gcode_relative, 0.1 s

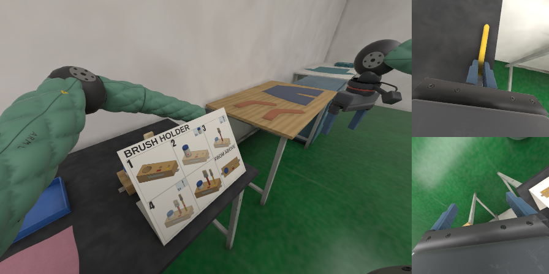R 456 -583 250, 0 0 -100, 0 100 0, 110. L 941 -149 16, 59 32 -74, 48 -88 0, 12. Base. Camera 145 -31 507, 81 -22 -55, -27 -96 0

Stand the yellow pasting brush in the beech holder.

T2 G91 G1 X0.0 Y0.0 Z0.0 A0.0 B0.0 C0.0 S0.2
